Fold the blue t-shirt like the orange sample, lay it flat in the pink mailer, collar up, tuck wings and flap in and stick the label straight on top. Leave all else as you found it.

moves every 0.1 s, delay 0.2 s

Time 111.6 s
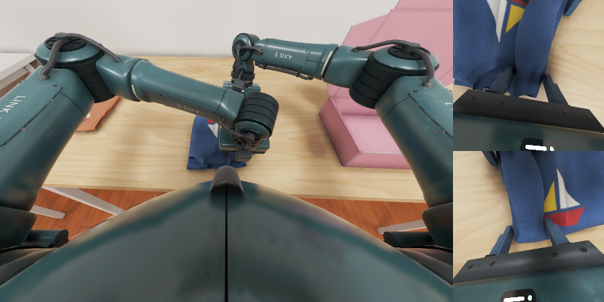C555 R508597347491595470400491500065e571537315 L508595315492595531600508500065e440534316 E500555

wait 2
R499502500 L499503500500500501500
R498503500499500501494 L497503500500500502495
R497503500 L496503500
R496503500500500501490 L496503500499500502490
R493503499 L494503500
R494502499500500502492 L494503500499500502492
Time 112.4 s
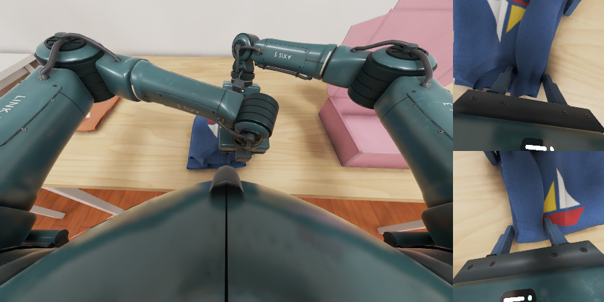C555 R508597347491595469400491500060e570537316 L508595315492594532600509500061e440534316 E500555

R494502499 L494503500
R495502499500500502495 L494502500500500502494
R495502499 L493502500500500503500
R495502500499500502493 L494502501500500503494
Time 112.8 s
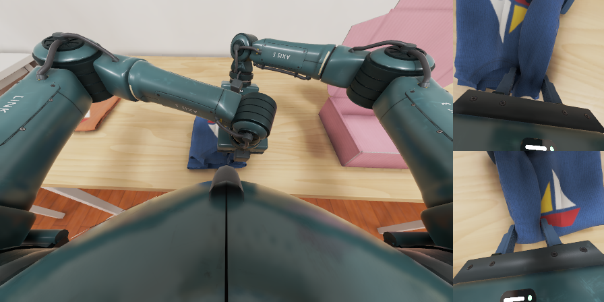C555 R507597347491595469400490500050e569537316 L507595315491595531600509500050e439534316 E500555

R495502500499500503500 L495502501500499503500
R495502500500500502494 L495502501499499503494
R495502499500500502500 L495502501
R495502499500500502494 L495502500500500502494
